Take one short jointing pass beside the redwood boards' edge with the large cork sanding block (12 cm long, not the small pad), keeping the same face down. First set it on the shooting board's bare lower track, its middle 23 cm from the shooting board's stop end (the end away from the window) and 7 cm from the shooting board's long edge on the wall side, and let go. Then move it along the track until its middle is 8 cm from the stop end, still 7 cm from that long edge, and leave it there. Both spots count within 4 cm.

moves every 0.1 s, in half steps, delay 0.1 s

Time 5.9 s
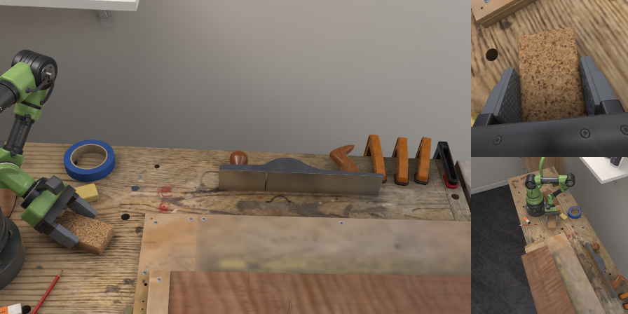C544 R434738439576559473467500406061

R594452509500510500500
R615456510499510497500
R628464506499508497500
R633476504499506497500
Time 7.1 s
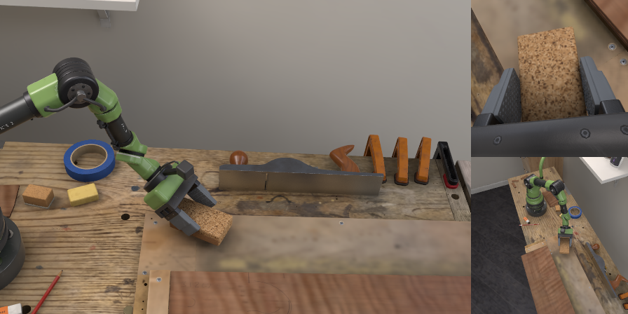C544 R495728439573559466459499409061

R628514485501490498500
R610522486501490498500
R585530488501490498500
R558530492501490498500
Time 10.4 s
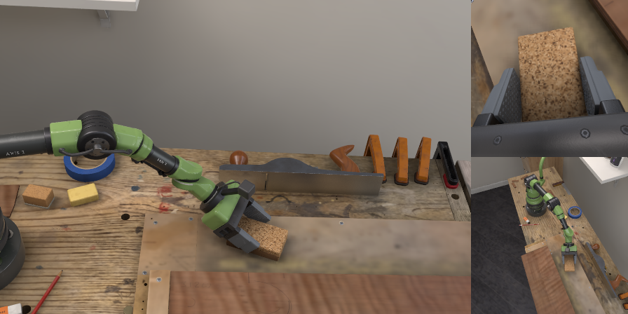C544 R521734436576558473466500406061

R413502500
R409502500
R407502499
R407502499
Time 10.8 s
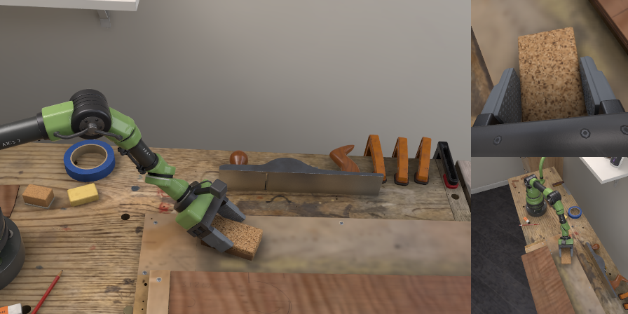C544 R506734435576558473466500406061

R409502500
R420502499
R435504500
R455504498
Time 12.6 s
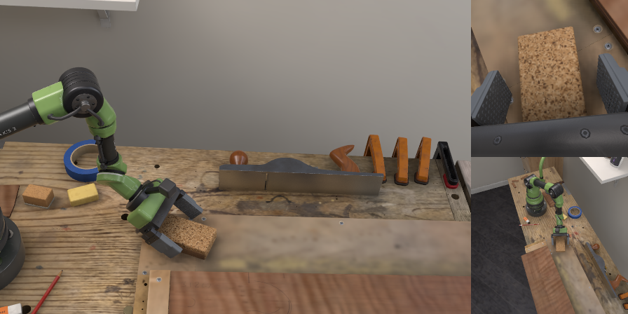C544 R485734435576559473466500406094

R472412510
R469400513
R469400511
R475416509
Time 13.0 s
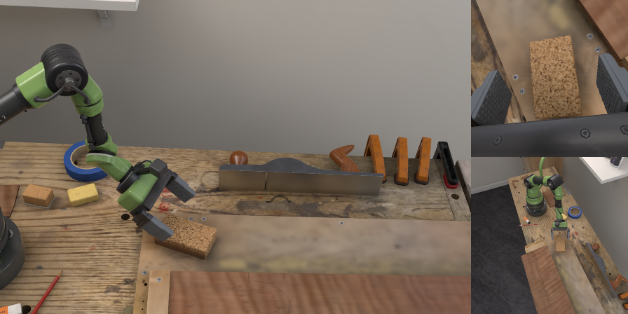C544 R481723436576559473466500406094

R480438507
R488464503
hold
hold
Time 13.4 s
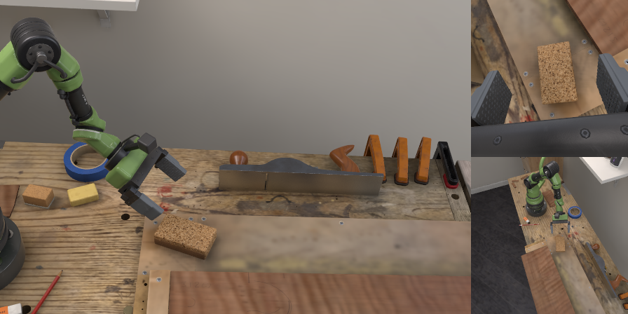C544 R477709438576559473466500406094

hold
hold
hold
hold
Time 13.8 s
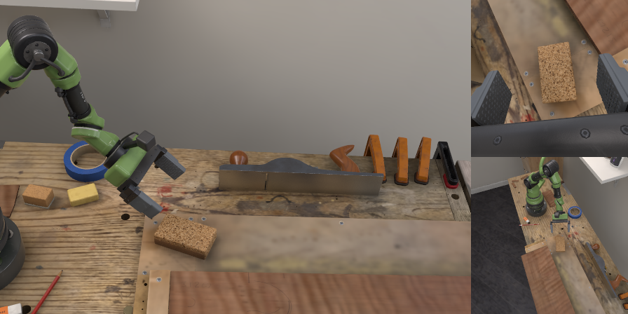C544 R477708438576559473466500406094

hold
hold
hold
hold
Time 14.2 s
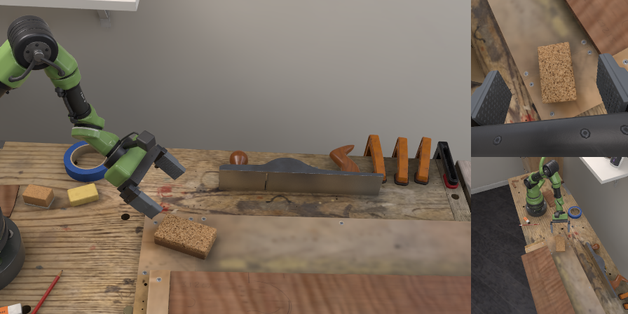C544 R477708438576559473466500406094

done
